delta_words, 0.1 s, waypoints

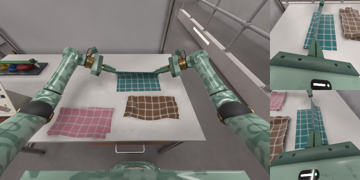R 139 403 457, -86 49 12, 0 -23 97, 2. L -131 398 461, 83 54 14, 0 25 -97, 2. Base. Head 0 52. Camera 1331, 0 79 62, 100 0 0

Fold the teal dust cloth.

R right 1 down 16 near 19 tipright 2 close 2 L left 1 down 16 near 19 tipaway 0 open 2 B500500500 E498500
